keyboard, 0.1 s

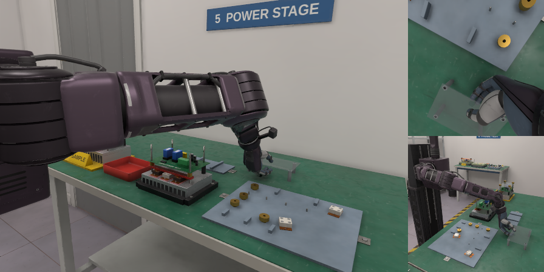R 215 287 793, 71 36 61, -27 93 -23, 16, tips 12 25 104, 20 53 105, 4 53 105, -8 35 50, -18 33 46. Base. Camera 324, 1 24 97, 100 -2 0

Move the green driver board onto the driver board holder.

> a3 s3 z2
